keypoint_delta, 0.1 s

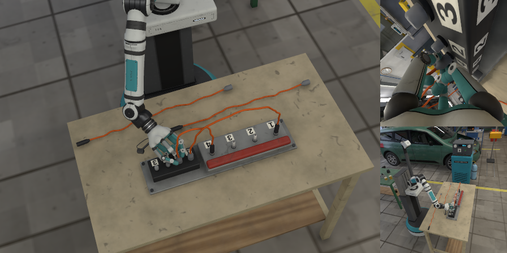R -121 1742 982, 66 47 -59, 68 -4 73, 17, tips 0 -20 150, -20 6 94, 4 12 142, -9 12 143, -25 -8 108. Base. Camera 2618, -4 84 54, 100 4 0

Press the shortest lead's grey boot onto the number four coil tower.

R501501500489501489510499512t500489499i500500500m505505500r496506500l500500500 B500500500
